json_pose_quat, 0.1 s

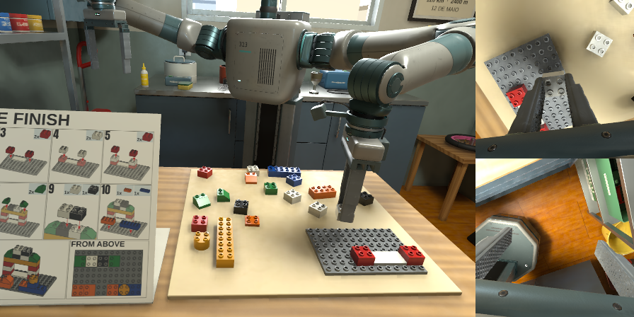R 484 -359 271, 0 0 -100, 0 -100 0, 128. L 629 424 75, 0 0 -100, -96 -27 0, 30. Base. Camera 1198 438 399, -83 -39 -39, -44 90 5
{"right": {"position": [0.484, -0.359, 0.271], "rotation": [0.000, -1.000, 0.000, 0.001], "gripper": 0.128}, "left": {"position": [0.629, 0.424, 0.075], "rotation": [0.001, 0.795, -0.606, 0.000], "gripper": 0.030}, "base": [0.000, 0.000, 0.000]}

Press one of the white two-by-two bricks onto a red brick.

{"left": {"position": [0.636, 0.488, 0.081], "rotation": [0.002, 0.831, -0.556, -0.001], "gripper": 0.018}}
